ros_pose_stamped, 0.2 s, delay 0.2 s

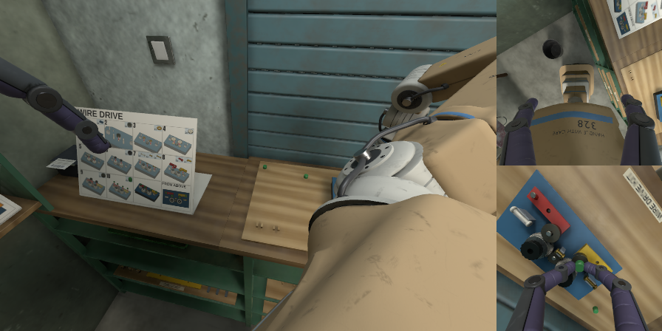R 24 -626 92, 0 0 -100, 43 90 0, 10, tips 0 -13 145, 0 14 146. L 280 -46 437, 0 0 -100, 0 -100 0, 126, tips 0 75 146, 0 -74 147. Base. Head -54 40. Camera 67 -73 543, 45 -62 -65, -81 -58 0
right_pose: {position: {x: 0.0243, y: -0.6265, z: 0.0923}, orientation: {x: 0.219, y: 0.976, z: 0.001, w: 0.001}}
right_gripper: {position: 0.0103}
right_thumb: {thumb_x: 0.0000, thumb_y: -0.0134, thumb_z: 0.1455}
right_index: {index_x: 0.0000, index_y: 0.0136, index_z: 0.1461}
left_pose: {position: {x: 0.2799, y: -0.0461, z: 0.4372}, orientation: {x: -1.000, y: 0.000, z: 0.001, w: 0.001}}
left_gripper: {position: 0.1261}
left_thumb: {thumb_x: 0.0000, thumb_y: 0.0746, thumb_z: 0.1460}
left_index: {index_x: 0.0000, index_y: -0.0740, index_z: 0.1466}
base: {forward: 0.0000, left: 0.0000, turn_left: 0.000}
head: {pan: -0.948, tilt: 0.700}

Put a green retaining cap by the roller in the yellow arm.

right_pose: {position: {x: 0.0245, y: -0.6262, z: 0.0887}, orientation: {x: 0.219, y: 0.976, z: 0.001, w: 0.001}}
right_gripper: {position: 0.0000}
right_thumb: {thumb_x: 0.0000, thumb_y: -0.0058, thumb_z: 0.1423}
right_index: {index_x: 0.0000, index_y: 0.0007, index_z: 0.1407}
left_pose: {position: {x: 0.2798, y: -0.0460, z: 0.4373}, orientation: {x: -1.000, y: 0.000, z: 0.001, w: 0.001}}
base: {forward: 0.0001, left: 0.0000, turn_left: 0.000}
head: {pan: -0.947, tilt: 0.700}
